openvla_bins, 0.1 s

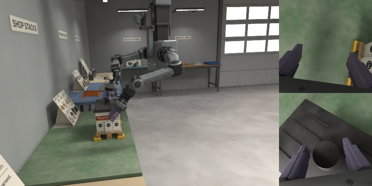R -263 39 1695, -37 86 -34, -80 -11 60, 66. L -186 161 1417, -57 82 4, -24 -21 95, 87. Base. Camera 688, -4 -97 -22

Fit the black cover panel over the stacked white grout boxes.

134 114 134 128 128 128 255 128 128 128 128 128 128 255 128 128 128
